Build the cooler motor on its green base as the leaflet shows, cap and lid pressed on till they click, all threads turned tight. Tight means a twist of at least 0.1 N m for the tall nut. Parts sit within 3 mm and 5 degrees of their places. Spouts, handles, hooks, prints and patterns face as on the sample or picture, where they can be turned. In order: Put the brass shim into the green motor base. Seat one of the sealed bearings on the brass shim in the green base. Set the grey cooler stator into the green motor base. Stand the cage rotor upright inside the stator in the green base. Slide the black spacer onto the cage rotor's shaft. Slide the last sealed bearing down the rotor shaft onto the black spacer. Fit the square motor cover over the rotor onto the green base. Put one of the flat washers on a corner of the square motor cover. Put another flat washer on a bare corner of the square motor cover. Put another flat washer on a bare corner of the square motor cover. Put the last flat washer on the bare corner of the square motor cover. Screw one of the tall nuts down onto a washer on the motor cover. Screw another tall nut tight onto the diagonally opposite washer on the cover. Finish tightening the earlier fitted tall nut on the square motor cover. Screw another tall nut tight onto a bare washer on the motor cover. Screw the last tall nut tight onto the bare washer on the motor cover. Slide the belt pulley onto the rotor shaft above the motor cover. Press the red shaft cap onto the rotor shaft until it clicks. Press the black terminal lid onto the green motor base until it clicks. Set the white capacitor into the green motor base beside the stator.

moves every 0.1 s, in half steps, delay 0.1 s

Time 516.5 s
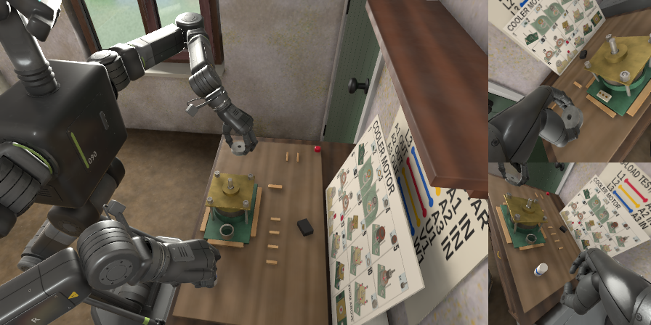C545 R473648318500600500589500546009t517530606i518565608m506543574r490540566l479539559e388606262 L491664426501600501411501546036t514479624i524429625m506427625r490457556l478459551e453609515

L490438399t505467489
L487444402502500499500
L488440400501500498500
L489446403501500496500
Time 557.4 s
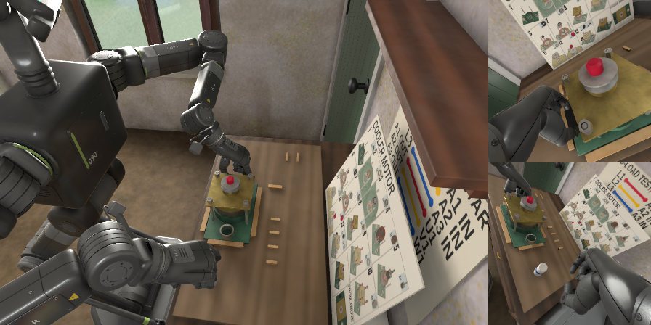C545 R473648318500600500589500546009t517530606i518565608m506543574r490540566l479539559e388606262 L489678406498599486401500512021t516477624i515428625m506455563r490458556l478458551e470617494

hold
hold
hold
hold
L499510502
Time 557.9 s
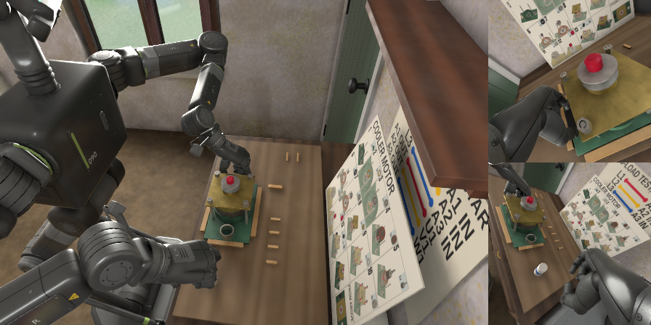C545 R473648318500600500589500546009t517530606i518565608m506543574r490540566l479539559e388606262 L489680406498599486401500512021t515477624i515428625m506455563r490458556l478458551e470617494

L499520502
L498528501
L498536501
L499534502
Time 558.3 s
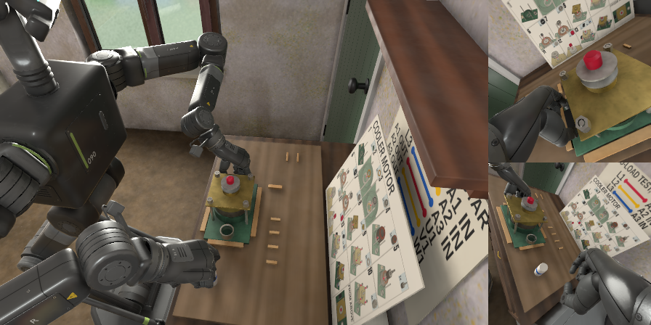C545 R473648318500600500589500546009t517530606i518565608m506543574r490540566l479539559e388606262 L489681406500599486401501511021t515477624i515429625m506455563r490458556l478458551e470619494

L499532502
L499516502e503498497
L499504502
L498502501
